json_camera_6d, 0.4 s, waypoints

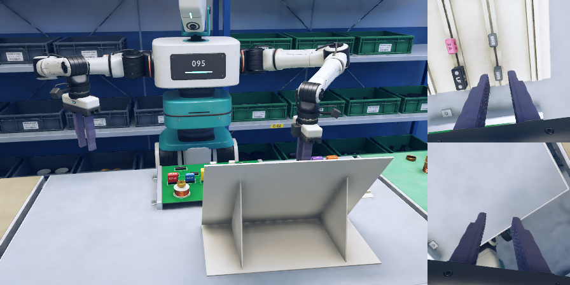R -417 7 1160, 0 92 39, -81 -23 54, 40. L 290 88 1154, 0 92 40, 14 39 -91, 30. Base. Camera 1423, 0 -92 -40
{"right": {"position": [-0.417, 0.007, 1.160], "rotation": [-0.583, 0.319, -0.747, -0.812, -0.229, 0.536], "gripper": 0.040}, "left": {"position": [0.290, 0.088, 1.154], "rotation": [0.991, -0.056, 0.125, 0.137, 0.392, -0.909], "gripper": 0.030}, "base": [0.000, 0.000, 0.000]}

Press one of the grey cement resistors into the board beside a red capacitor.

{"right": {"position": [-0.417, 0.007, 1.160], "rotation": [-0.583, 0.319, -0.748, -0.813, -0.228, 0.536], "gripper": 0.040}, "left": {"position": [0.291, 0.115, 1.167], "rotation": [0.990, -0.057, 0.126, 0.138, 0.393, -0.909], "gripper": 0.030}, "base": [0.000, 0.000, 0.000]}
